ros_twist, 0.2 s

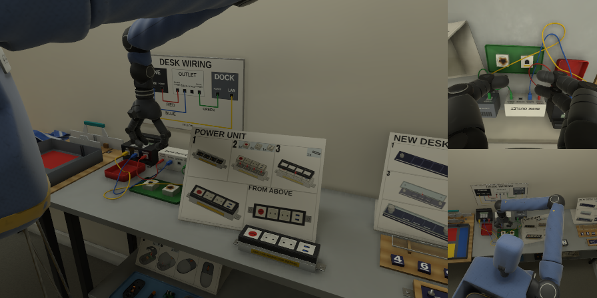R 551 285 173, 1 0 -100, -40 92 0, 47, tips 0 -36 160, 15 34 161, -15 34 161. Base. Camera 109 -699 593, 57 73 -38, 79 -62 0

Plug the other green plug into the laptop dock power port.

twist: {linear: {x: -0.161, y: -0.027, z: 0.060}, angular: {x: 0.00, y: 0.00, z: 0.00}}
gripper: {position: 0.056}
thumb: {thumb_x: 0.000, thumb_y: -0.020, thumb_z: 0.026}
index: {index_x: 0.000, index_y: 0.031, index_z: 0.035}
middle: {middle_x: 0.000, middle_y: 0.028, middle_z: 0.035}
cmd_vel: {linear: {x: 0.000, y: 0.000}, angular: {z: 0.00}}
